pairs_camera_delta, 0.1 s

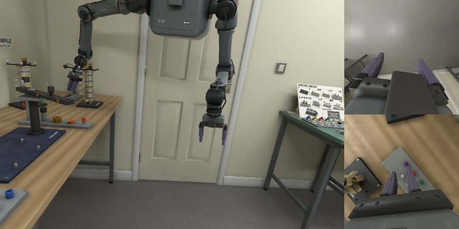R -705 -176 1407, -28 95 -11, -90 -22 39, 27. L 188 122 952, -1 97 26, -94 -9 33, 94. Base. Camera 1213, 11 -95 -29

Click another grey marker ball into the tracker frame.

R: position x=-1 y=+5 z=+1 | L: position x=+0 y=+0 z=+0 | base forward=+0 left=+0 turn_left=+0.0
